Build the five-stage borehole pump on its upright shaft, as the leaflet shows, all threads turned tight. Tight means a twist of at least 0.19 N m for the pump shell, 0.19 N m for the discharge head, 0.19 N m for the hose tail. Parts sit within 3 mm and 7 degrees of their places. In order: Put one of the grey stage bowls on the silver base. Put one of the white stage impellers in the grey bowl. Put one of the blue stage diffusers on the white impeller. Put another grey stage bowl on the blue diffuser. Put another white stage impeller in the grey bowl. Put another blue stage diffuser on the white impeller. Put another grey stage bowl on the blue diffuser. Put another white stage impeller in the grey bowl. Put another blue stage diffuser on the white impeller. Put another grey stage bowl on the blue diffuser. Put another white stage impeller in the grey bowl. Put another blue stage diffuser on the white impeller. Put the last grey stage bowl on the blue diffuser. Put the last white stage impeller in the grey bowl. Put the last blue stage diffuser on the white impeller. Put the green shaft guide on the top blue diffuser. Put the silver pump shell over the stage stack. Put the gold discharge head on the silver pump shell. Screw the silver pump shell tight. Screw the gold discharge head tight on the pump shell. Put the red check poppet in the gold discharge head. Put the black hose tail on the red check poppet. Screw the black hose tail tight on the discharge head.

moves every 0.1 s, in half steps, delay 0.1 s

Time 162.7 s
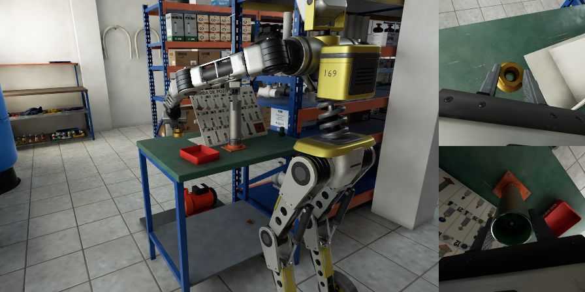C517 R519558585500600500493500400059e589498600 L447586605499571570600500502039e475519505

R502502499500592500500
R502502499500614500500
R502502499500618500500
R502502499500620500500
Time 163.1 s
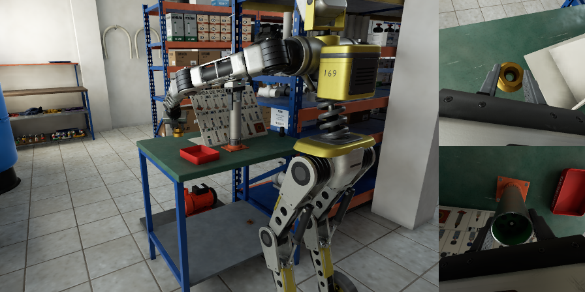C517 R519558585500600500426500432059e589498600 L447586605499571570600500502039e475519505

R501502497500620500500
R499502498500620500500
R499502498500620500500
R499502498500620500500
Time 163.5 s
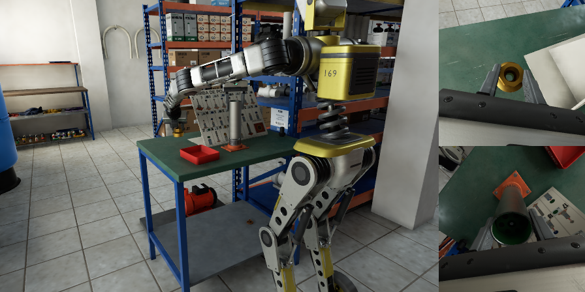C517 R519558585500600500401500514059e589498600 L447586605499571570600500502039e475520505

R499500498500620500500
R499500498500620500500
R499500498500620500500
R497500499500620500500
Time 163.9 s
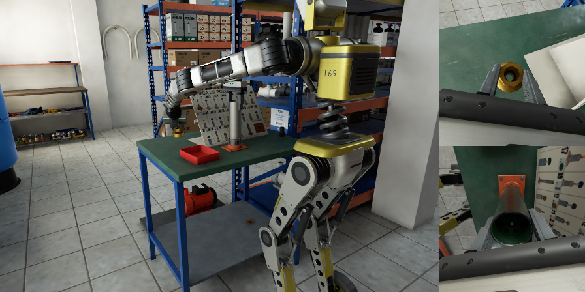C517 R519558585500600500448500585059e589497600 L447586605499571570600500502039e475520505

R497500499500620500500
R497500499500620500500
R497500499500620500500
R497500499500620500500
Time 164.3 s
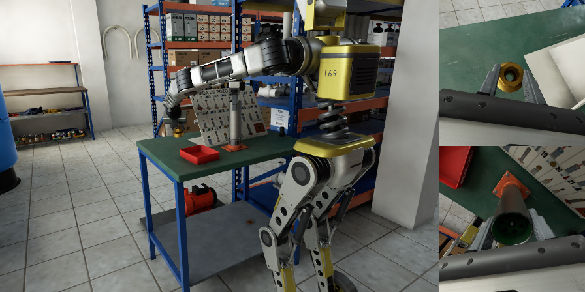C517 R519558585500600500532500595059e589496600 L447586605499571570600500502039e475520505

R497500499500620500500
R498498501500620500500
R498498501500620500500
R498498501500620500500
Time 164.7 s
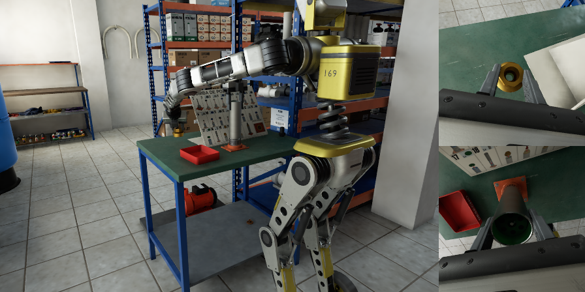C517 R519558585500600500593500536059e589496600 L447586605499571570600500502039e475520505

R498498501500620500500
R498498501500620500500e498488497
R498498501500620500500
R498498501500620500500
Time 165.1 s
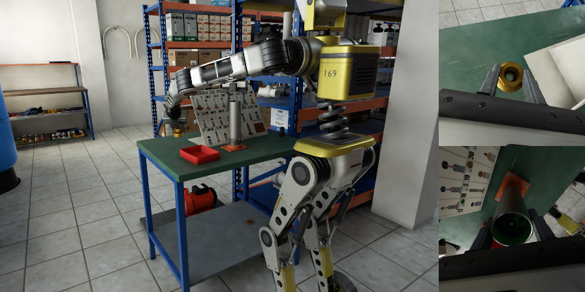C517 R519558585500600500587500451059e589494600 L447586605499571570600500502039e475520505

R498498501500612500500
R500498500500572500500
R500498500500528500500
hold
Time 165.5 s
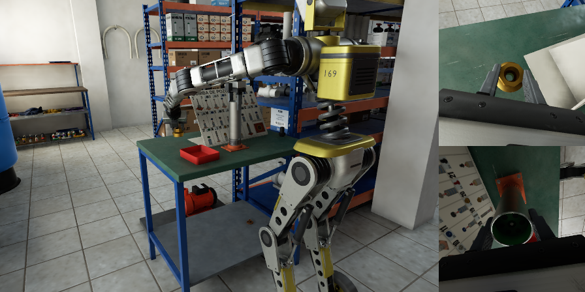C517 R519558585500600500550500413059e589493600 L447586605499571570600500502039e475520505

hold
R500500500500500500510
hold
hold
hold
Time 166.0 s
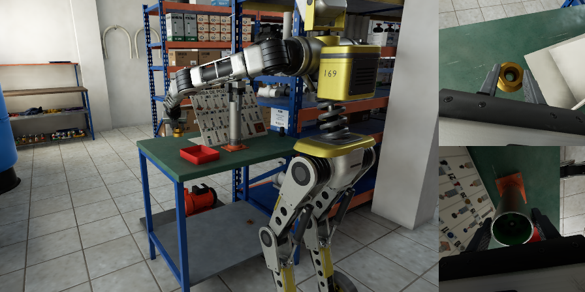C517 R519558585500600500549500413069e589493600 L447586605499571570600500502039e475520505

R500500500500492500500
R500500500500450500500
R500498500500406500500
R502500499500384500500
